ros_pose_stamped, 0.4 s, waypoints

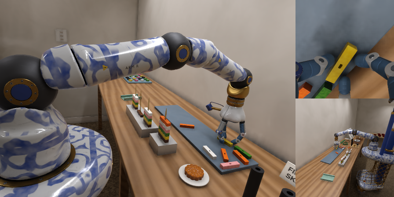R 702 92 31, 1 0 -100, 99 12 1, 33, tips 0 -25 147, 21 12 147, -22 12 147. Base. Camera 167 -382 383, 34 89 -31, 94 -33 7
pose: {position: {x: 0.7025, y: 0.0923, z: 0.0306}, orientation: {x: 0.664, y: 0.748, z: 0.004, w: 0.006}}
gripper: {position: 0.0334}
thumb: {thumb_x: 0.0000, thumb_y: -0.0248, thumb_z: 0.1468}
index: {index_x: 0.0211, index_y: 0.0124, index_z: 0.1466}
middle: {middle_x: -0.0216, middle_y: 0.0122, middle_z: 0.1469}
base: {forward: 0.0000, left: 0.0000, turn_left: 0.000}

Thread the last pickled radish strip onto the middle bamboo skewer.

pose: {position: {x: 0.7024, y: 0.0925, z: 0.0296}, orientation: {x: 0.664, y: 0.748, z: -0.001, w: 0.003}}
gripper: {position: 0.0272}
thumb: {thumb_x: 0.0000, thumb_y: -0.0198, thumb_z: 0.1468}
index: {index_x: 0.0171, index_y: 0.0094, index_z: 0.1466}
middle: {middle_x: -0.0166, middle_y: 0.0093, middle_z: 0.1469}
